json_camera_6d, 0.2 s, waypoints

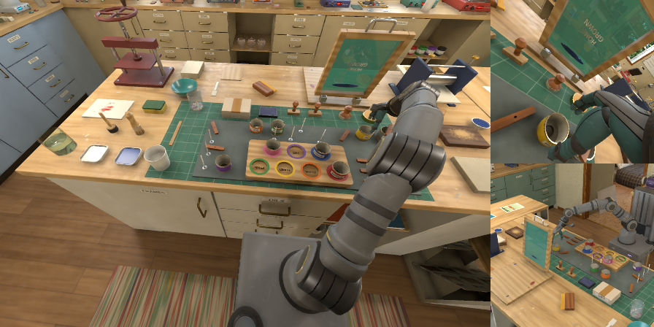R 493 -156 701, 0 59 81, 35 -76 55, 69, tips 13 -2 104, 17 80 105, 3 80 105. Base. Head 6 54. Camera 572, 0 -58 -81
{"arm": {"position": [0.493, -0.156, 0.701], "rotation": [-0.936, -0.287, 0.202, 0.351, -0.758, 0.549], "gripper": 0.069, "thumb": [0.013, -0.002, 0.104], "index": [0.017, 0.080, 0.105], "middle": [0.003, 0.080, 0.105]}, "base": [0.000, 0.000, 0.000], "head": [0.102, 0.950]}

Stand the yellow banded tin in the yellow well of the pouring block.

{"arm": {"position": [0.494, -0.153, 0.709], "rotation": [-0.935, -0.287, 0.207, 0.354, -0.762, 0.542], "gripper": 0.069, "thumb": [0.013, -0.002, 0.105], "index": [0.017, 0.080, 0.105], "middle": [0.003, 0.080, 0.105]}, "base": [0.000, 0.000, 0.000], "head": [0.101, 0.950]}
